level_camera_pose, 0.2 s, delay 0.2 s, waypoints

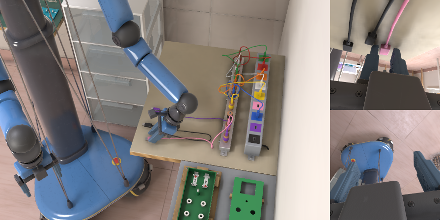R -406 1166 674, 0 100 0, -79 0 -62, 94. L -90 1366 976, -57 82 -2, 3 0 -100, 23. Base. Camera 1387, -3 78 63, 100 3 0
R399791418500600500421500438094 L478841494443582498503500400023 B500500500

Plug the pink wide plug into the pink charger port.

R398791418 L478841494443582498503500400000
